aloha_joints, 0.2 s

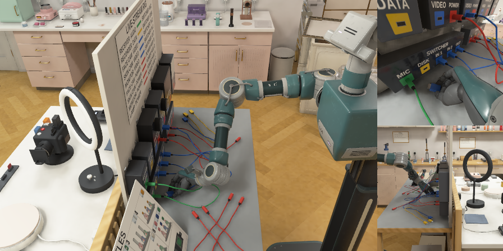R joints 86 9 -122 84 -140 82 -3, 638 4 15, 57 21 -80, 35 -94 0, 4, tips 14 39 124, 22 68 127, 5 49 116, -10 40 66, -21 39 60. Torso joints 732. Base. Camera 577 896 972, 0 -81 -58, -100 3 -3
[1.493, 0.152, -2.125, 1.467, -2.436, 1.431, -0.045, 0.04, 0.014, 0.039, 0.124, 0.022, 0.068, 0.127, 0.005, 0.049, 0.116, -0.010, 0.040, 0.066, -0.021, 0.039, 0.060, 0.732, 0.000, 0.000, 0.000]

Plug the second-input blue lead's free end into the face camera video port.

[1.491, 0.152, -2.127, 1.464, -2.437, 1.429, -0.044, 0.00, 0.018, 0.057, 0.116, 0.021, 0.062, 0.126, 0.006, 0.053, 0.120, -0.009, 0.040, 0.065, -0.022, 0.039, 0.059, 0.732, 0.000, 0.000, 0.000]
